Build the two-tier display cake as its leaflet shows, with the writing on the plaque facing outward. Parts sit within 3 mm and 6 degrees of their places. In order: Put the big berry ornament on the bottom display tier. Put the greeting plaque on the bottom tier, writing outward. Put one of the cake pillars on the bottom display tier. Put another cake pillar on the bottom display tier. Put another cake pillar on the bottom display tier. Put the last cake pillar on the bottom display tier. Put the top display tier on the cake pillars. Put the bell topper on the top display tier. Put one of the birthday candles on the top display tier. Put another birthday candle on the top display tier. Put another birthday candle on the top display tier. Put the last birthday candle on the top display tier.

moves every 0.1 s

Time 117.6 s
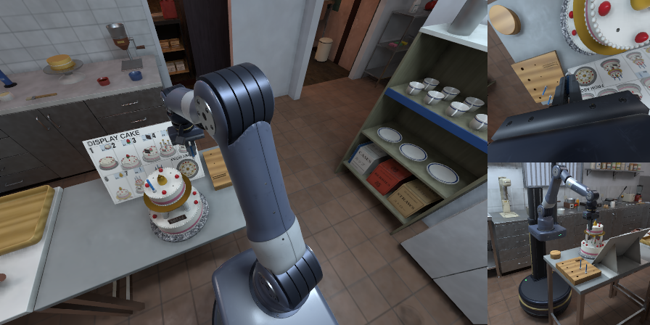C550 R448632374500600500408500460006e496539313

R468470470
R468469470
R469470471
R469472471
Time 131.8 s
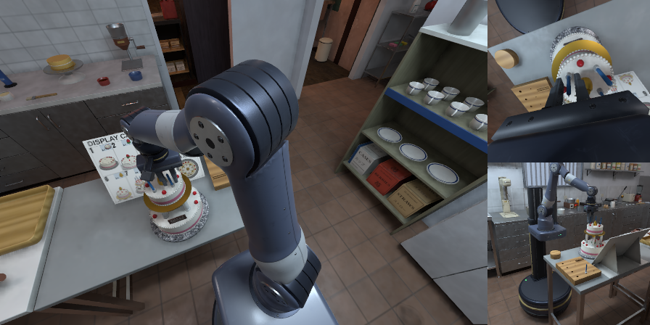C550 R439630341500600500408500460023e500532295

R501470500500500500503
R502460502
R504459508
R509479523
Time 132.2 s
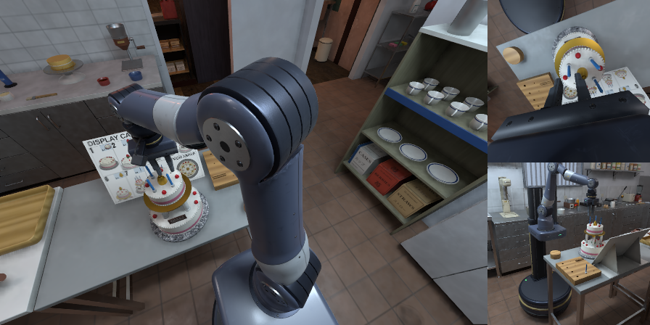C550 R440614342500600500408500460026e504530293

R514503538
R516519545
R516523546
R516524544
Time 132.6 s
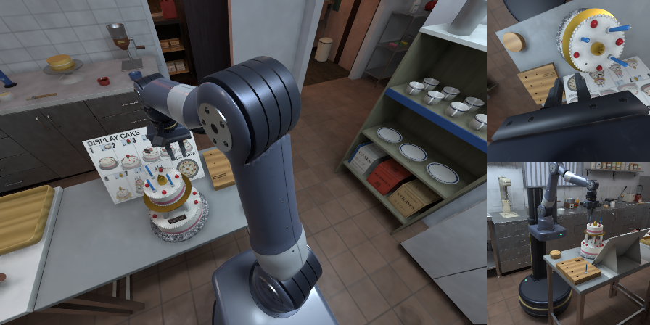C550 R446620360500600499408500460026e501533302

R516525544
R516524544
R516525545
R515524544
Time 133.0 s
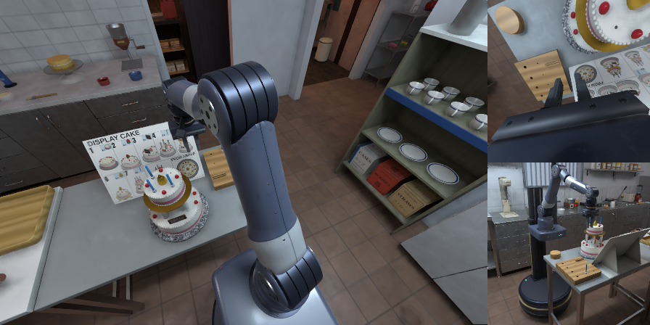C550 R452631380500600499408500460026e497540316

R516524544
R516523543
R516524543
R516525544
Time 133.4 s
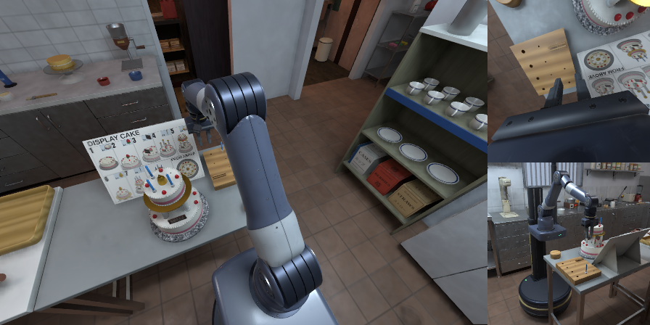C550 R458642400500600499408500460026e495551331

R515523543
R515523543
R515522542
R514521538
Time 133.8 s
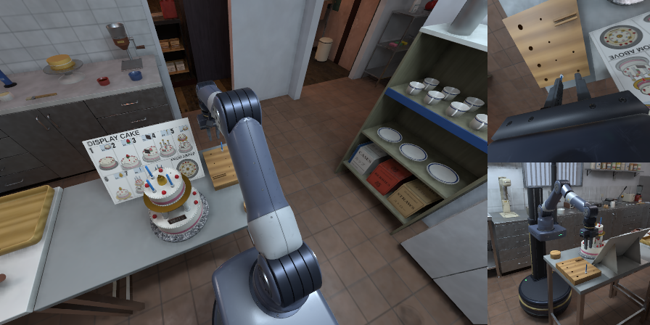C550 R464652419500600499408500460026e496566346

R513521535
R509522525
R506522516
R503518508
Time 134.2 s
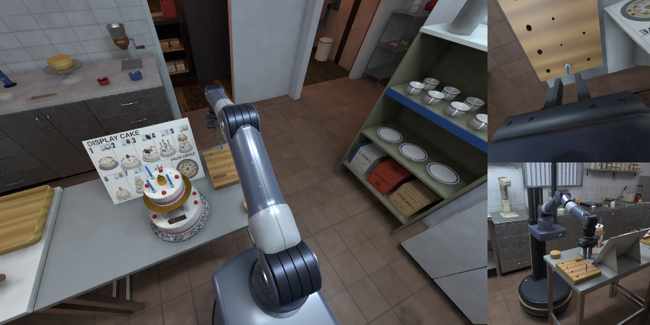C550 R468662431500600499408500460026e496581355

R501513503
R501508500
R501504499
hold
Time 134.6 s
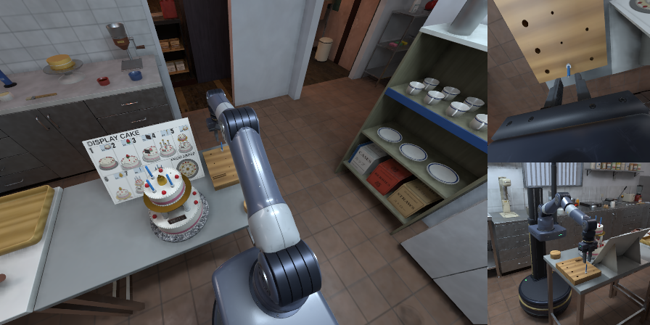C550 R468667432500600500408500460026e496583356

R500500499
hold
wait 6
R501509499
R501520499
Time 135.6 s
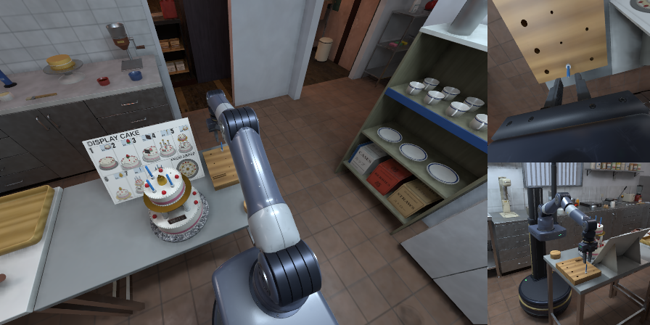C550 R468669432500600500408500460026e496584356

R501526499
R501524499
R501520499
R500515500501500500474
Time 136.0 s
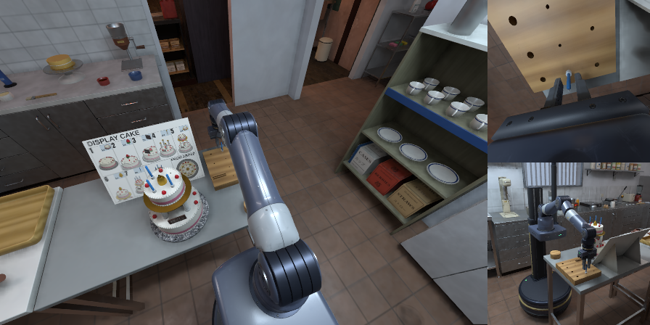C550 R468679432500600499408500460026e495589358

R500509500
R500503499
hold
R501499499
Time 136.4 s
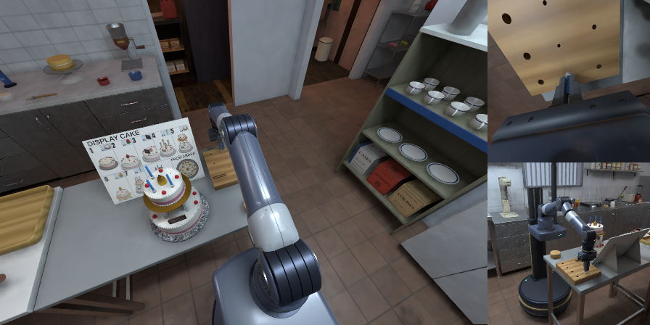C550 R468682432500600500408500460006e495590358

hold
hold
R501486500
R500471498
R497460492
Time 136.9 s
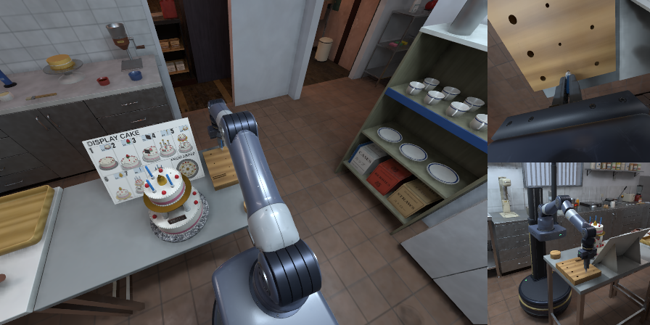C550 R468676432500600500408500460006e495587357

R494457485
R489461474
R484469464
R482472459
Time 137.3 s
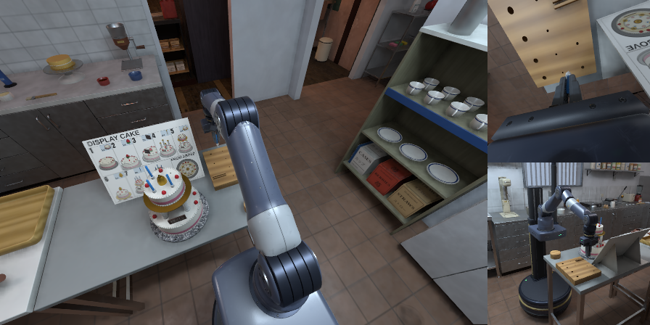C550 R464660421500600501408500460006e494570348

R482472459
R482474461
R481473459
R482473458
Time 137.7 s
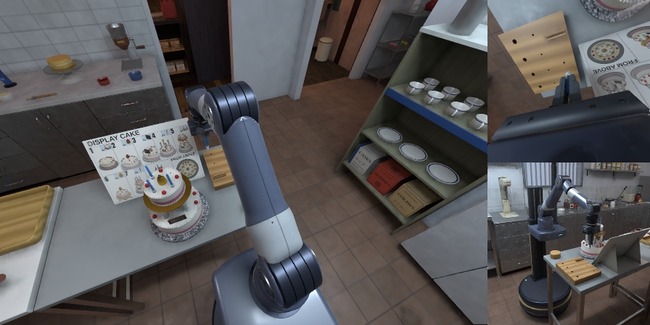C550 R456648403500600501408500460006e493555335

R483473459
R482473460
R482473460
R483473460
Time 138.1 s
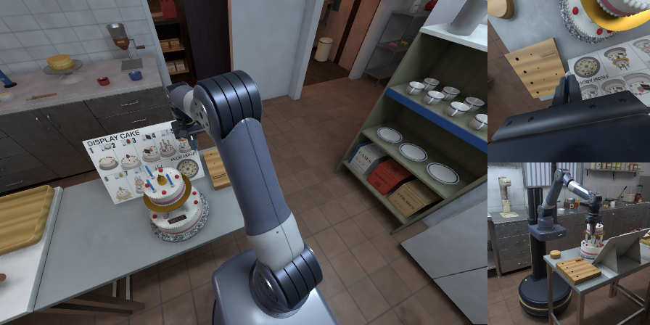C550 R448636386500600501408500460006e493545321

R483474460
R483474460
R483474461
R485477465
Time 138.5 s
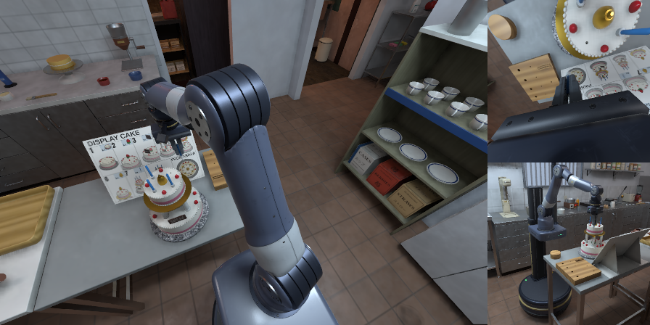C550 R440625368500600501408501460006e494538309

R486479468
R488482473
R491487478
R495496486
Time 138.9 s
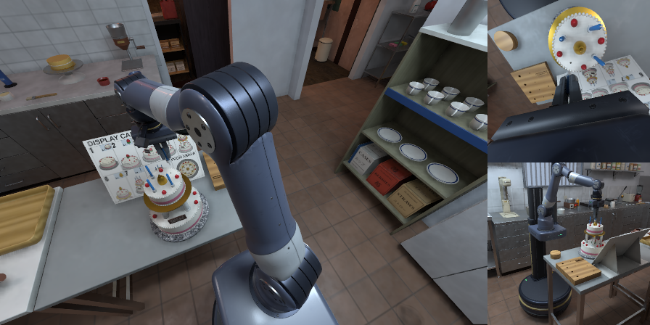C550 R434617356500600501408501460006e496535302

R498504492
R499506497
R500504499
hold
